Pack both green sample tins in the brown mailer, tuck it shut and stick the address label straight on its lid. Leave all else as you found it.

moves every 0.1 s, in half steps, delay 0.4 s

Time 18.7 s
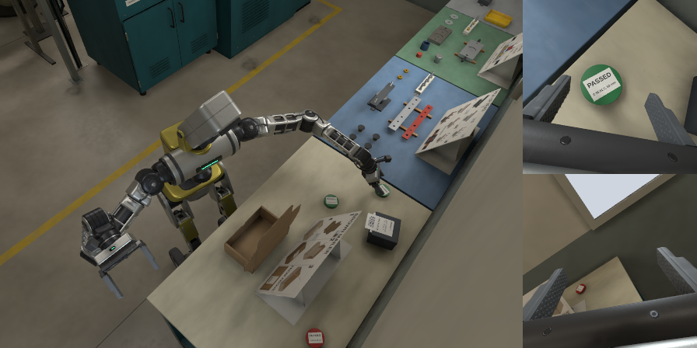C555 R434757334564525427423528442110e377812381 L662844479563577488481500402092e573803534

L515538503
L521546503
L521546503
L518542503
L515536503
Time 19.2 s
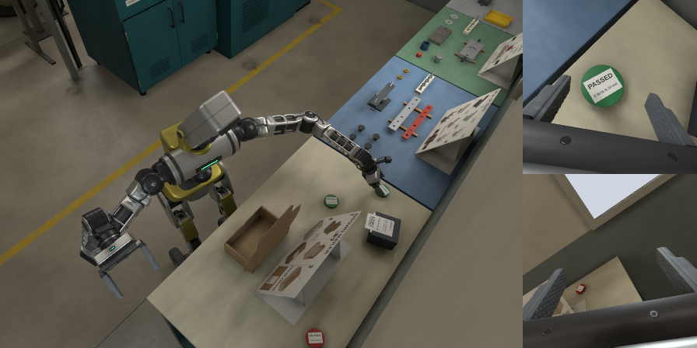C555 R433757334564524427423528442110e377812381 L663847480563577488482500402092e574803534

L510522502
hold
hold
hold
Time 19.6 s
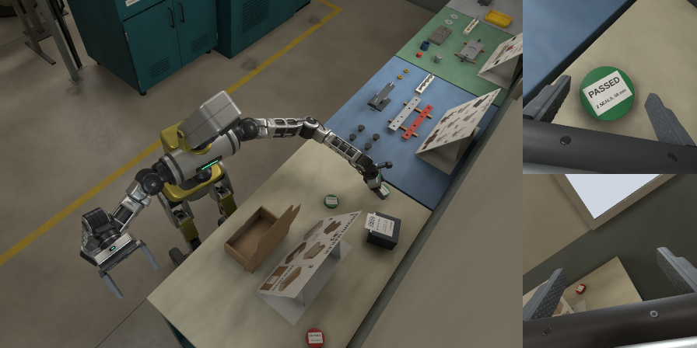C555 R434757334564525427423528442110e377812381 L667857480563577488481500402092e574808529

L498500501500500500460
hold
hold
hold
hold
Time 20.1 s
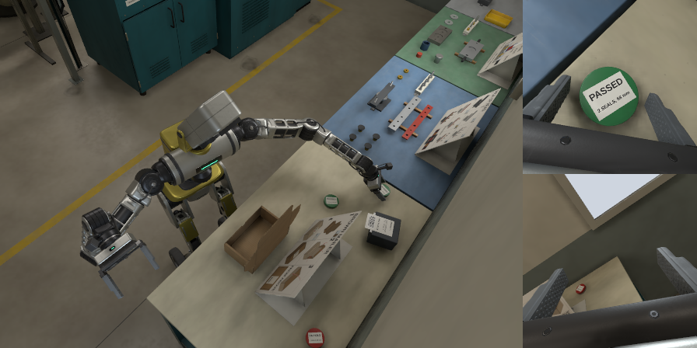C555 R433757334564525427423528442110e377812381 L668859480563577488481500402092e574809528

hold
L492472497500504500500
L478446490500510500500
L455446481500522500500
L434462475500532500500
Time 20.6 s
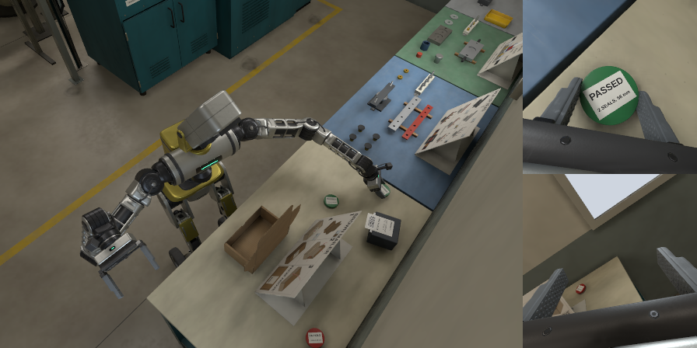C555 R434757334564525427423528442110e377812381 L668859480563577488481500402066e574809528

L427468473500536500500
L424468473498536501500
L424470475498536501500
L425470477501538502500
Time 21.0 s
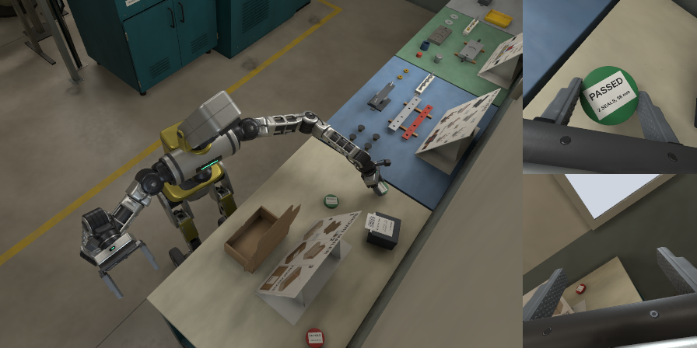C555 R434757334564525427423528442110e377812381 L661850478561577481470501405066e573805534

L428470477501538502500
L428470480500536500500
L428470480500536500500
L429470482498538501500
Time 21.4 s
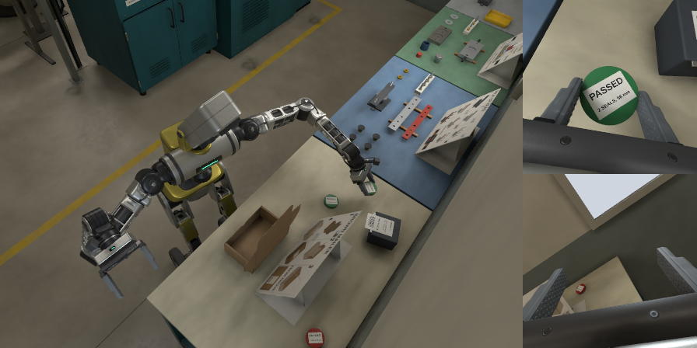C555 R434757334564525427423528442110e377812381 L644843472554577465445500416066e569796546

L429470482498538501500
L428472483500538500500
L428472483500536500500
L429472484500536500500
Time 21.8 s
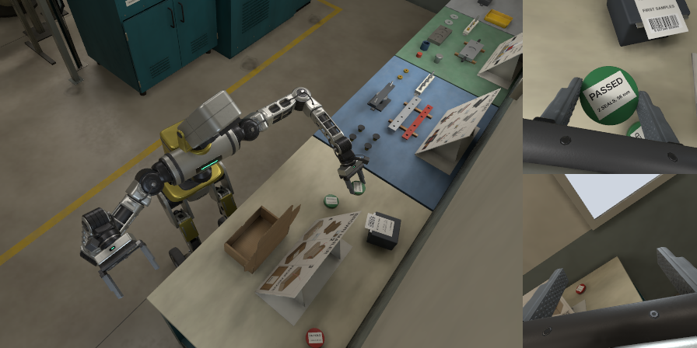C555 R434757334564525427423528442110e377812381 L628836468542577452424501435066e564787552

L428472483500538500500
L428474483500536500500e489502512
L428476483500536500500e492504509
L425476483500536503500
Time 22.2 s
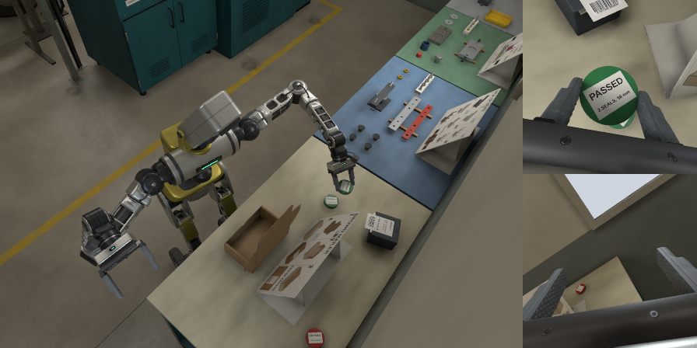C555 R434757334564525427423528442110e377812381 L612830465527577442409501458066e560781557

L422478480500536503500
L421480478500536500500
L420484477500538500500
L417484471500538500500
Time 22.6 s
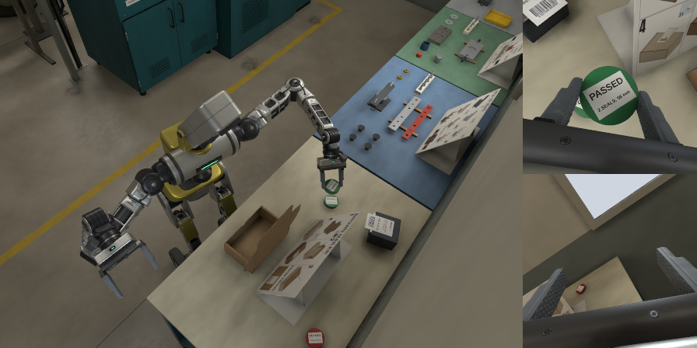C555 R434757334564525427423528442110e377812381 L595825461510577437401501485066e557780560

L413488466500536500500
L409492462500536500500
L407496456500534503500
L406500451500532503500
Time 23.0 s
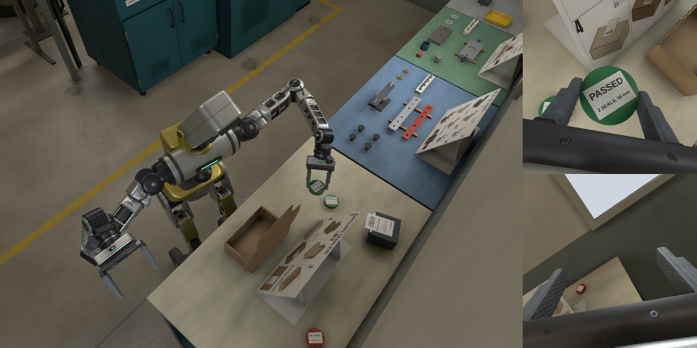C555 R434757334564525427423528442110e377812381 L578820456492577437401501514066e558781559

L408506444500528500500
L411512442500526500500
L416516438500522500500
L419520435500518500500e530548396
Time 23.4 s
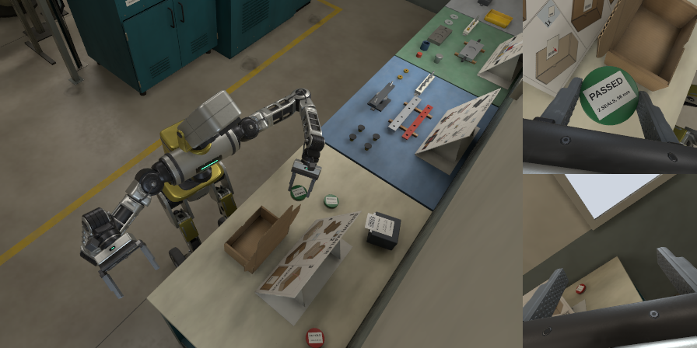C555 R434757334564525427423528442110e377812381 L557819447475578442408500540066e565788552

L423524431498514501500
L428526430498512501500
L431530428500510500500
L432532427500508500500
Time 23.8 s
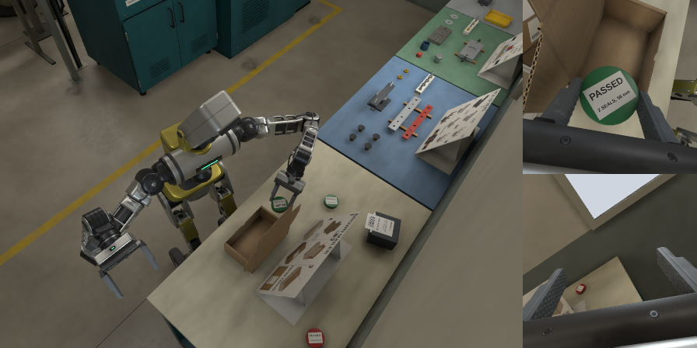C555 R434757334564525427423528442110e377812381 L537822434465578448417500556066e575802531

L438534427
L445534429498502501500
L455528441
L469520458
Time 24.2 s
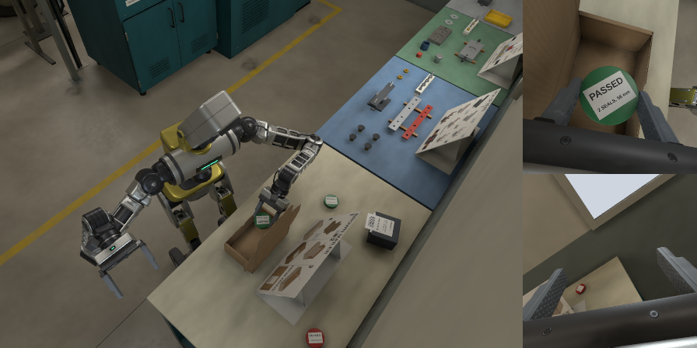C555 R434757334564525427423528442110e377812381 L521829418460578452423500564066e577811506

L485510479
L498504494500500500500
hold
hold
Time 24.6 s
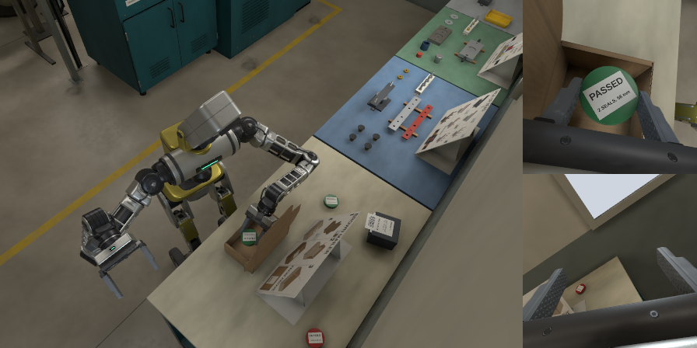C555 R433757334564525427423528442110e377812381 L509835404459578452424500565066e572817487

L504520502
L508542503
L506558500
L500566497500498500500
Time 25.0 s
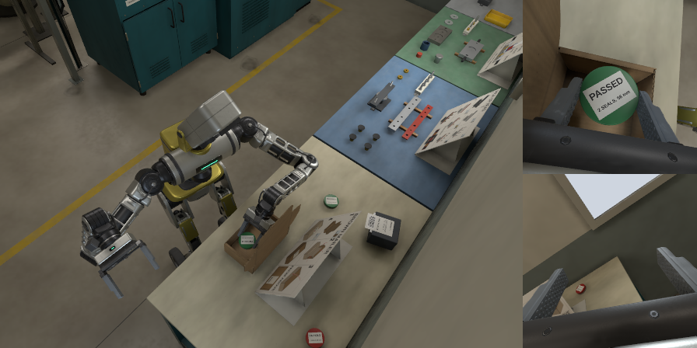C555 R434757334564525427423528442110e377812381 L508836403459578452424500565066e570818484

L496562495
L497552497
L497538497
L497528500
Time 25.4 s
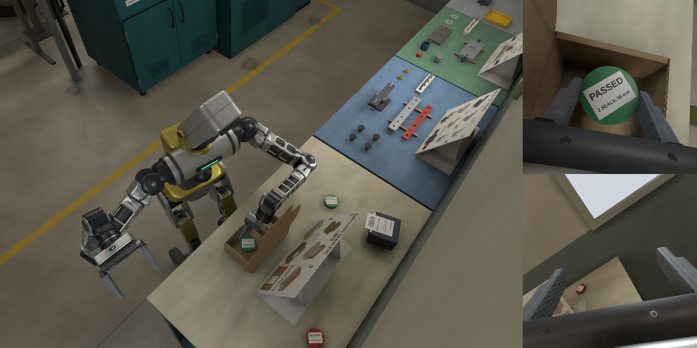C555 R434757334564525427423528442110e377812381 L509846403459578452424500565066e570821487

L498514501
L500504500
hold
hold
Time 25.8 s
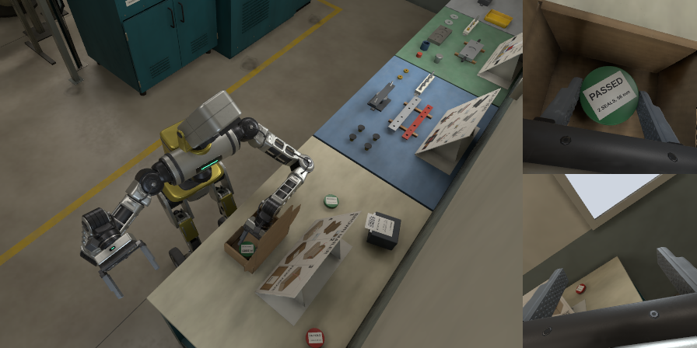C555 R434757334564525427423528442110e377812381 L509857402459578452424500564066e568827489

L500500500500500500514
hold
hold
hold
L500496500
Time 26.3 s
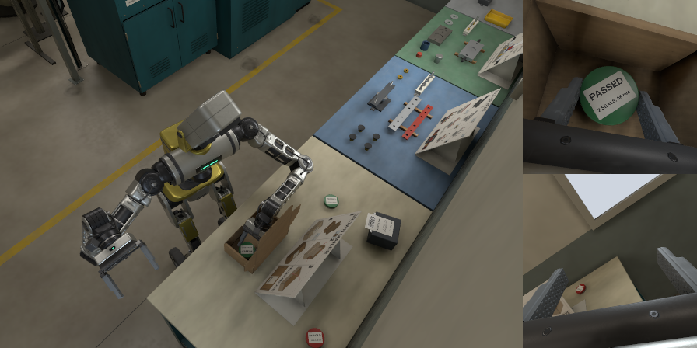C555 R434757334564525427423528442110e377812381 L508858402459578452423500564066e567828490

L503476503
L504454505
L505440506
L504430507
L498422513
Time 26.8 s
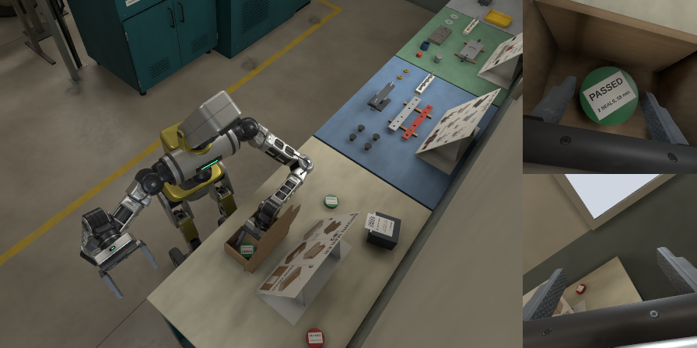C555 R434757334564525427423528442110e377812381 L508858402459578452423500564080e567827490

L488422520
L473434536
L462448548
L464462544
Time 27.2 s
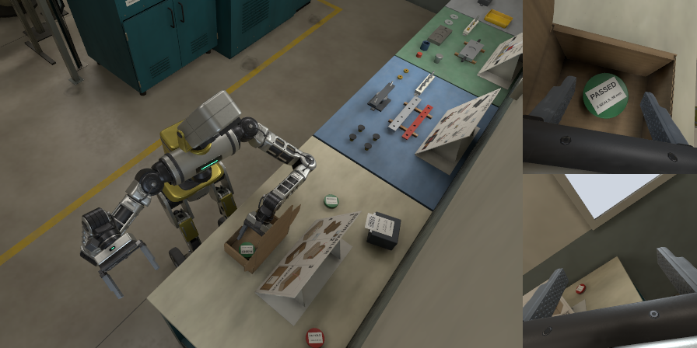C555 R434757334564525427423528442110e377812381 L509845403459578452423500564080e570822488

L475472532
L486486517
hold
hold
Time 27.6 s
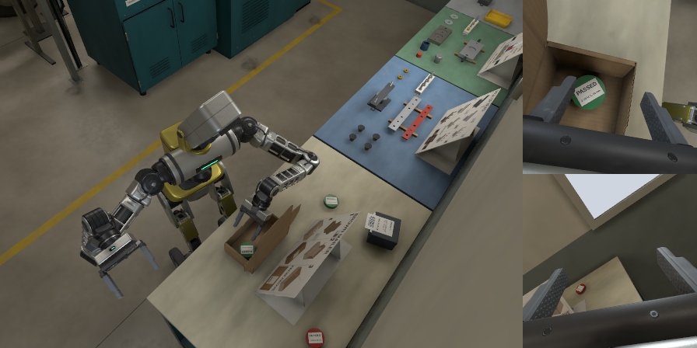C555 R434757334564525427423528442110e377812381 L504830411460578452423500564080e572816486

hold
B496500504
B484500515
B468499531
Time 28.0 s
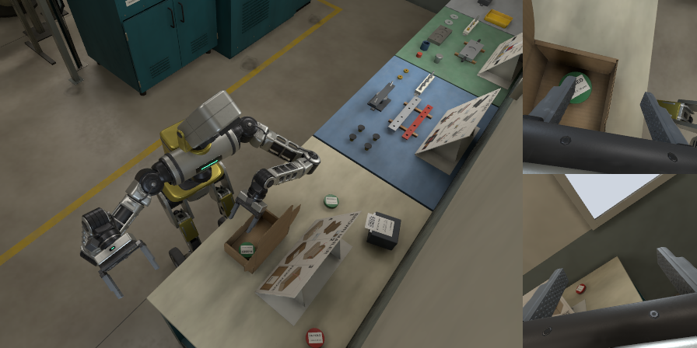C555 R434757334564525427423528442110e377812381 L501827415460578452423500564080e572814485

R498496507 B455498543
L500498503 B449498549
R500500500 L501500502 B450498548
B458498541
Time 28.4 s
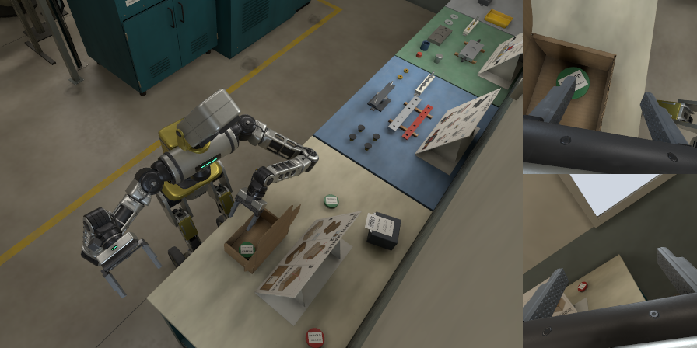C555 R436757337566525429425528440110e377812381 L500827420461578451421499562080e570814490

B472499529
B488500513
R503504496 L502502495
hold
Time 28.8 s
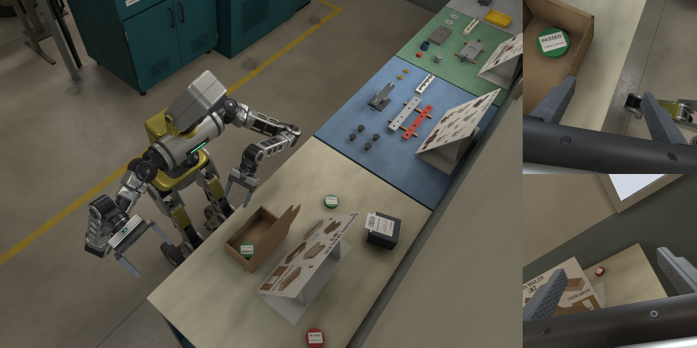C555 R443757353576524439434528430110e378812387 L494827445469578445413500550080e554814522

hold
R498498501
hold
hold
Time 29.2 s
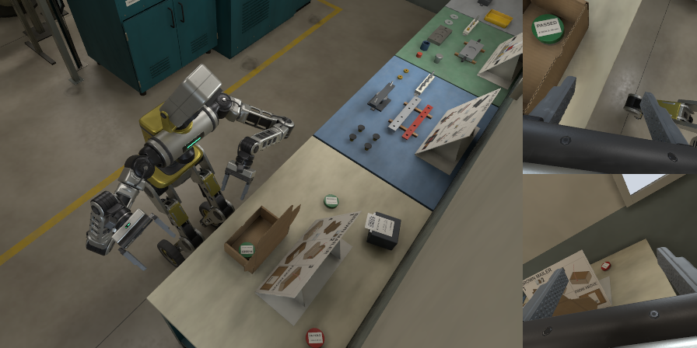C555 R444757356578525442437528427110e379812390 L493827450471578444412500547080e547814534

L530504502500490500512
L561508504500478500500
L581512507500470500500
L591516508500466500500
L596516510500466500500
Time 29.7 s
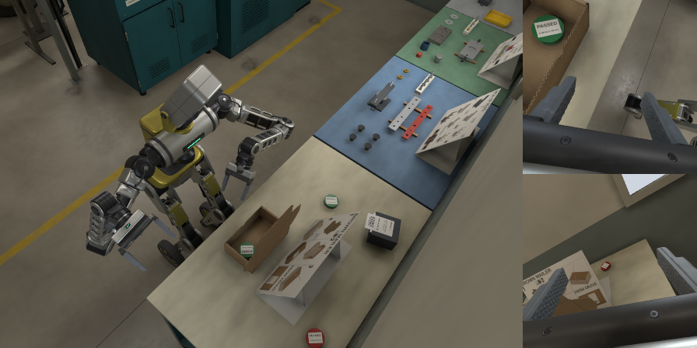C555 R444757356578525442437528427110e379812389 L493827449471578444412500547080e547814533

L595516512500466500500
L594516515499466498500
L594516515499466498500
L594516518500464500500
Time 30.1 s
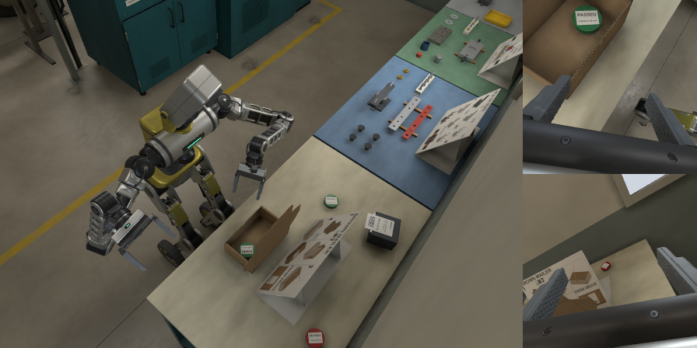C555 R444757356578525442437528427110e379812390 L509829451483578439404500527092e548814544

L592516519500464500500
L593516521499466498500
L593516521499466498500
L593516521500464500500
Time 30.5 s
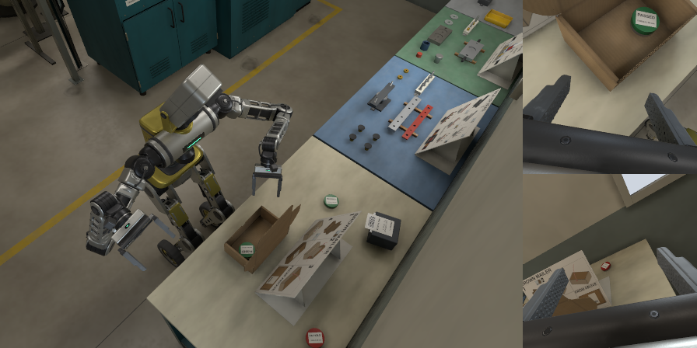C555 R444757356578524442437528427110e379812390 L530833454499577437400500501092e547814555

L593516521500464500500
L591518522500466500500
L591518522500466500500
L593516521499466498500
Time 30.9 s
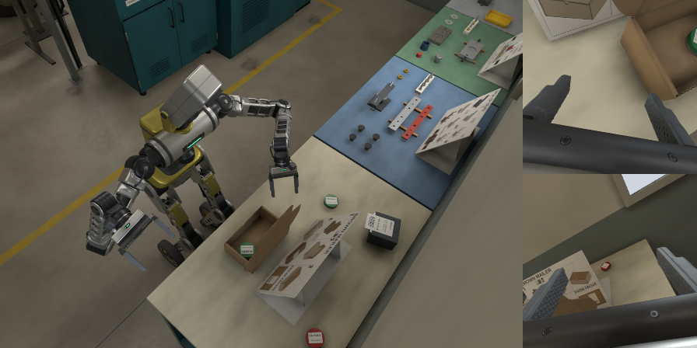C555 R444757356578525442437528427110e379812390 L551836458516577438403500475092e545813561

L592514519499466498500
L591514517499466498500
L586512513500468500500e507498476
L568510509500474500500
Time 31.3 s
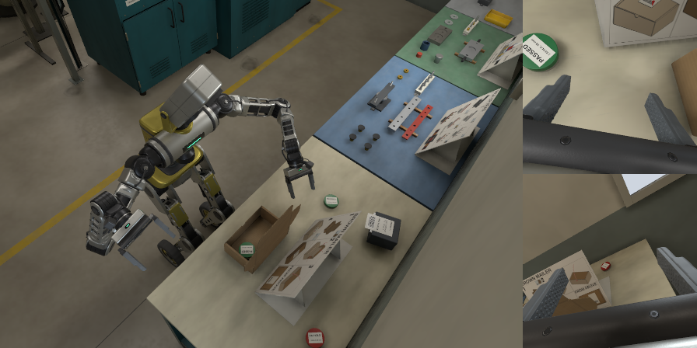C555 R444757356578525442437528427110e379812390 L572840463532577445413500450092e545813563

L547506507501480497500
L525502505
L507500501500498500500
hold
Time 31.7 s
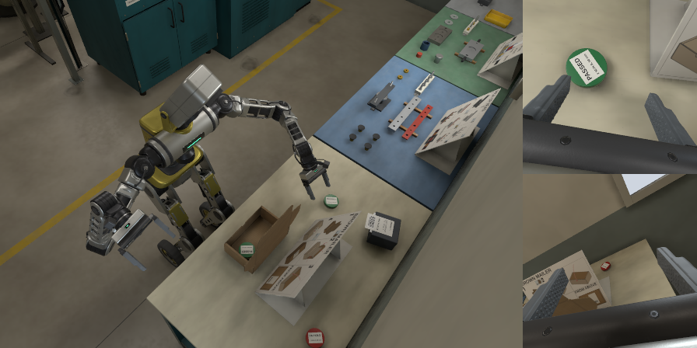C555 R444757356578525442437528427110e379812390 L592843466545577454429499430092e546814559

hold
L500500500
hold
L505512497
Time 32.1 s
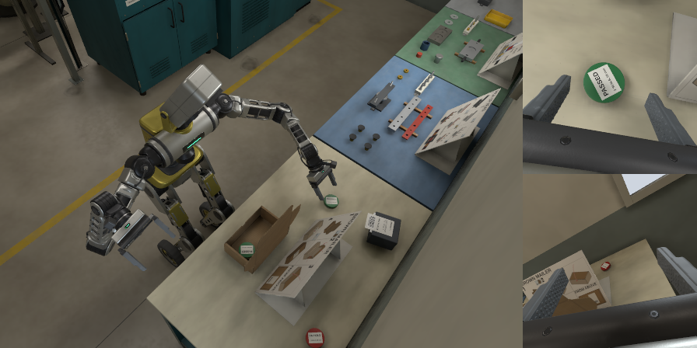C555 R444757356578525442437528427110e379812390 L599844467549577459436500423092e546814556

L512530493
L518544491
L522546490
L520544491
L519542492
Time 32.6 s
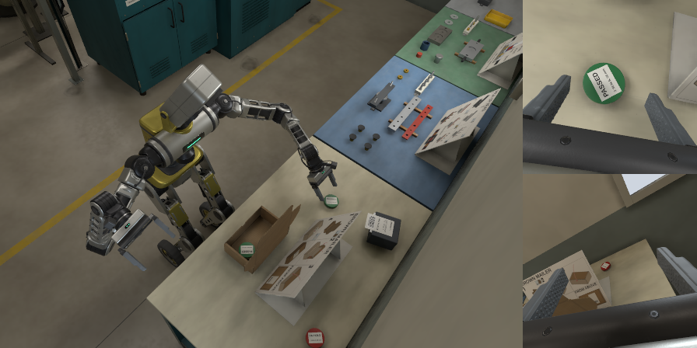C555 R444757356578525442437528427110e379812390 L599846467549577459436500424092e546814556

L512530493
L505512497
hold
L500500500
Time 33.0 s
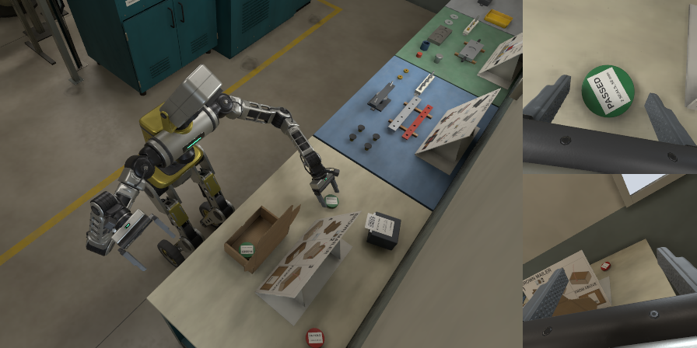C555 R444757356578525442437528427110e379812390 L604856465549577459435500424092e545818552

hold
L500500500500500500460
hold
hold
hold
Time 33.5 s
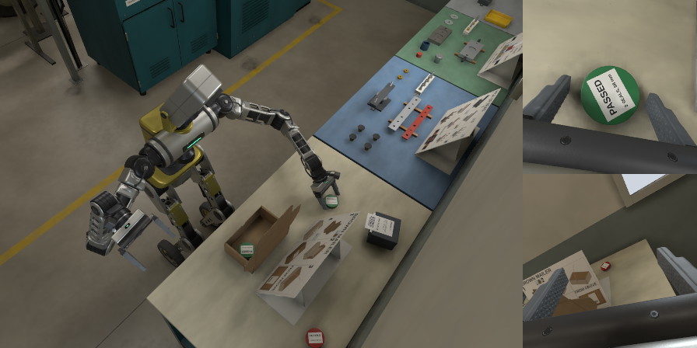C555 R444757356578525442437528427110e379812390 L605859464549577459435500424092e545819551

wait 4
L501500497
hold
hold
hold
R514510504498492505460 L493474499
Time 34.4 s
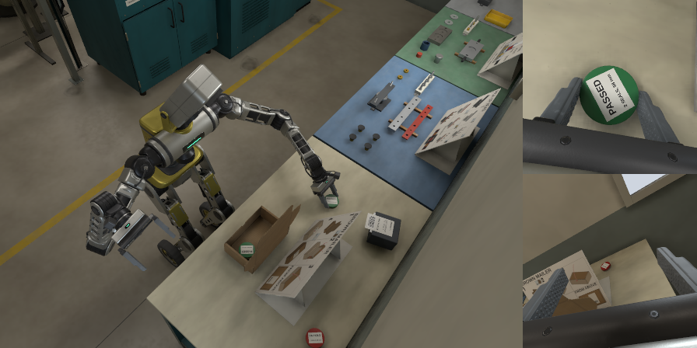C555 R444757356578525442437528427110e379812390 L605859464549577459435500424067e545819551

R529520507495482512460 L481450494
R539528509494476514460 L452452483
R541530510493472517460 L424468473501500502500
R544530510494470519500 L413472469502500504500
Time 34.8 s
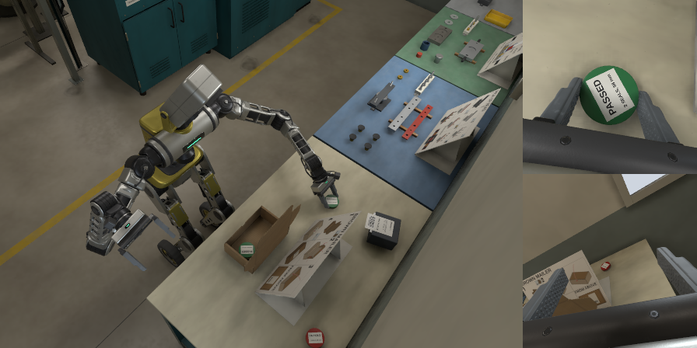C555 R444757356578525443437527427105e379812390 L605859464549577459435500424067e545819550

R543532513494470519500 L412472468502500504500
R543532513492472518500 L413472465504500503500
R542532511492472518500 L413470465504500503500
R541532510493472517500 L412470463503500505500
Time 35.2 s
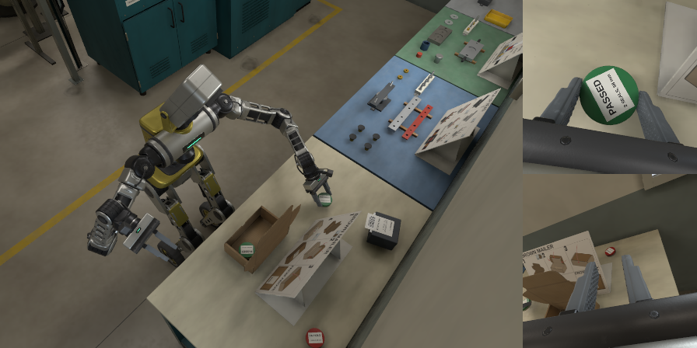C555 R453763358584533457450517415030e380812389 L593849459548577459436500424067e546818551

R540532510493470517500 L414470462503500505500
R541532512493470517500 L416470459505500504500
R542532511494472519500 L417472456505500504500
R541532510494472519500 L420476452503500505500
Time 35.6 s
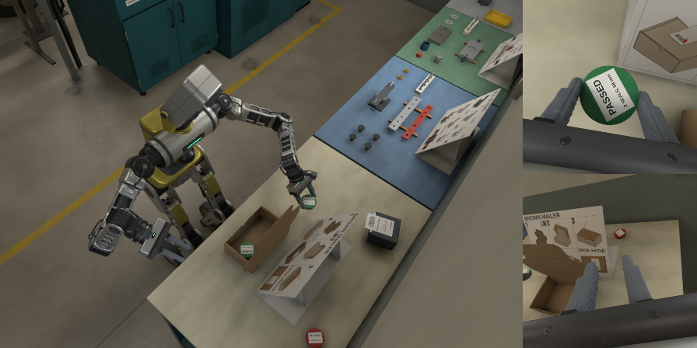C555 R463771361586543474469506405030e382810388 L573843452547579461436500423067e546818545

R540532510493472517500 L423478446503500505500e493476424
R538532511492472518500 L426484438505500504500e493458420
R540532510492472518500 L430492433505500504500e487456421
R539532509493472517500 L440502430503502505500e477470424
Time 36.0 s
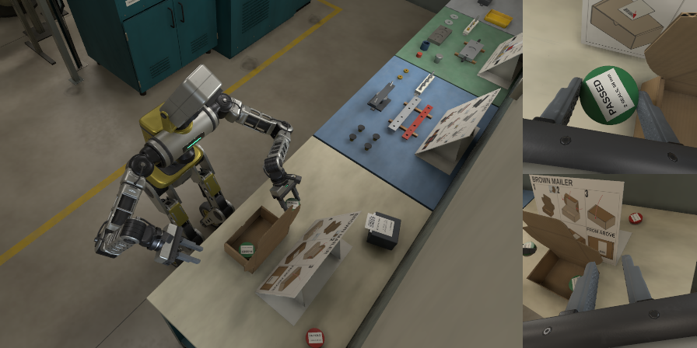C555 R472778363583555491490498400030e388808385 L554836443544582463436500423067e546818531

R539532509493472517500 L451506429503502505500
R540530510493472517500 L463510440
R537530510494472519500e539472497 L476510456
R537532510493472520500e533468498 L488506477
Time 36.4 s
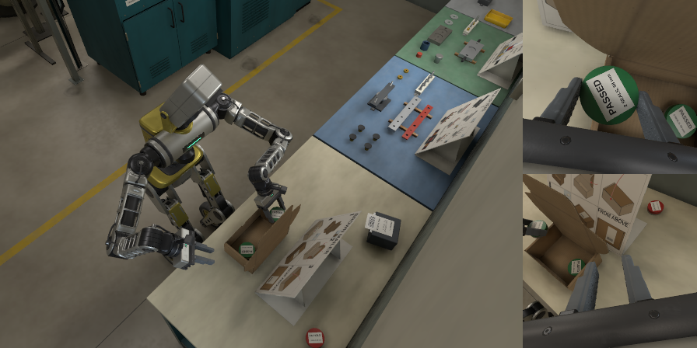C555 R481785365575566505513493401030e399806383 L538834429541584466436500423067e543810513

R537530510492472518500e538468500
R537530510493472517500e542468502
R536530508493472517500e548464504
R536532508492472518500e549466508
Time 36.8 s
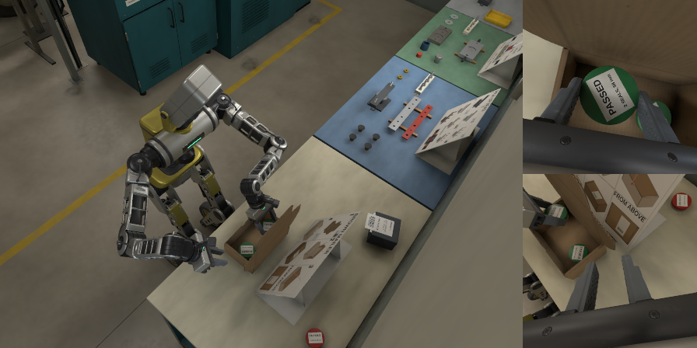C555 R490792367562576517536492407030e410802382 L531836417540586467436500423067e537808500

R538532507492472518500e554466512
R537528505493472517500
R532526505493474517500
R525524505493480513500
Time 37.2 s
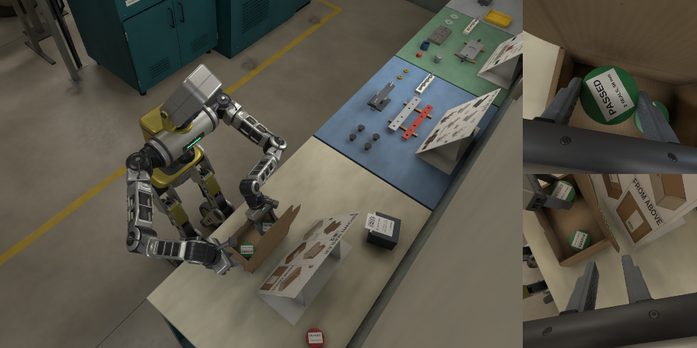C555 R498799369546585525557494418030e419794383 L531836417540586467436500424067e536808499

R518516504496486509500
R510508502498492505500
L500498500
hold
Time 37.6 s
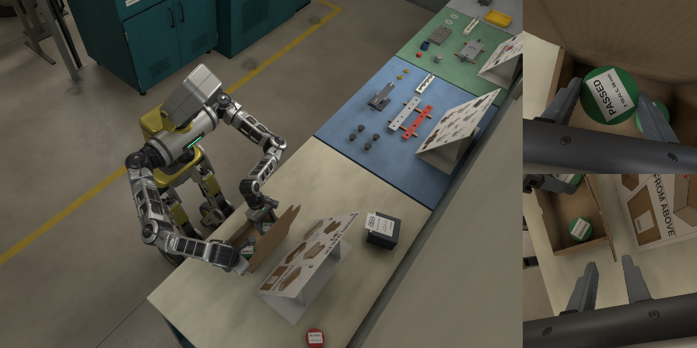C555 R506805370528592529573499432030e433787387 L531836417540586467436500424067e536808499

hold
L502522499
L503548496
L503564496
